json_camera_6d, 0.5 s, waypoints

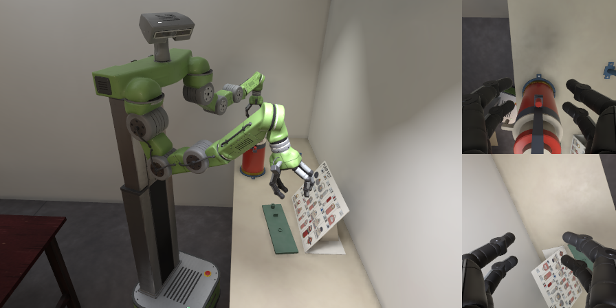R 203 117 937, 35 88 31, -83 14 54, 64, tips 19 -40 146, 18 40 146, -18 40 146, -18 -40 146. L 161 -256 2011, -3 87 49, 100 5 -2, 73, tips 18 44 146, 18 -44 147, -18 -44 147, -18 43 147. Base. Camera 1086, 2 -87 -49
{"right": {"position": [0.203, 0.117, 0.937], "rotation": [-0.436, 0.446, -0.782, -0.829, 0.138, 0.542], "gripper": 0.064, "thumb": [0.019, -0.040, 0.146], "index": [0.018, 0.040, 0.146], "middle": [-0.018, 0.040, 0.146], "ring": [-0.018, -0.040, 0.146]}, "left": {"position": [0.161, -0.256, 2.011], "rotation": [0.043, -0.485, 0.873, 0.999, 0.050, -0.022], "gripper": 0.073, "thumb": [0.018, 0.044, 0.146], "index": [0.018, -0.044, 0.147], "middle": [-0.018, -0.044, 0.147], "ring": [-0.018, 0.043, 0.147]}, "base": [0.000, 0.000, 0.000]}

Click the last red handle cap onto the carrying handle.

{"right": {"position": [0.203, 0.117, 0.936], "rotation": [-0.437, 0.447, -0.781, -0.829, 0.137, 0.542], "gripper": 0.064, "thumb": [0.019, -0.040, 0.146], "index": [0.018, 0.040, 0.146], "middle": [-0.018, 0.040, 0.146], "ring": [-0.018, -0.041, 0.146]}, "left": {"position": [0.162, -0.261, 2.012], "rotation": [0.043, -0.489, 0.871, 0.999, 0.048, -0.023], "gripper": 0.070, "thumb": [0.018, 0.043, 0.146], "index": [0.018, -0.043, 0.147], "middle": [-0.018, -0.044, 0.146], "ring": [-0.018, 0.043, 0.147]}, "base": [0.000, 0.000, 0.000]}
